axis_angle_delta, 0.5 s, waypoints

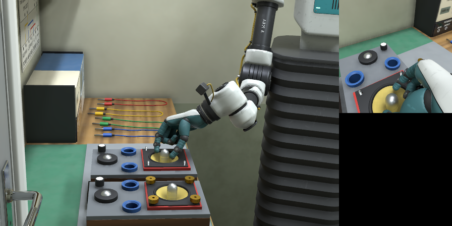R 497 -392 132, 54 -26 -80, -44 -90 -1, 23, tips 15 20 125, 15 74 126, 6 44 73, -10 41 63, -22 39 58. Base. Camera 1743 -95 697, -92 -21 -34, -24 97 4

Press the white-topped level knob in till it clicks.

position: 0.0 0.1 3.5; gripper: 2.3; thumb: 0.0 0.0 0.0; index: 0.0 0.0 0.0; middle: 0.0 0.0 0.0; ring: 0.0 0.0 0.3; little: 0.1 0.0 0.2
base: 0.0 0.0 0.0
